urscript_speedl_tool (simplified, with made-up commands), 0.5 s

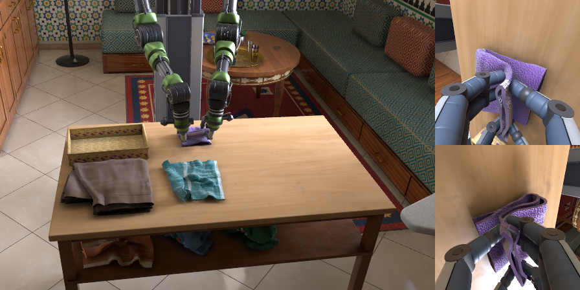R -89 990 1704, 5 82 57, -13 -56 82, 0, tips 0 -9 146, 12 7 148, -12 7 149. L 0 986 1727, -26 82 52, 19 57 -80, 3, tips 0 9 144, 12 -11 145, -12 -11 145. Base. Camera 1036, 3 52 85, 100 -5 0

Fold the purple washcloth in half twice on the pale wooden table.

right: speedl(in_tool([0.000, -0.013, 0.008, 0.00, 0.00, 0.00]), a=5)
right: rq_move(255)
right: set_thumb([0.000, 0.000, 0.000])
right: set_index([0.000, 0.000, 0.000])
right: set_middle([0.000, 0.000, 0.000])
left: speedl(in_tool([0.003, 0.010, 0.010, 0.00, 0.00, 0.00]), a=5)
left: rq_move(255)
left: set_thumb([0.000, 0.000, 0.000])
left: set_index([0.000, 0.000, 0.000])
left: set_middle([0.000, 0.000, 0.000])
set_base([0.000, 0.000, 0.000])
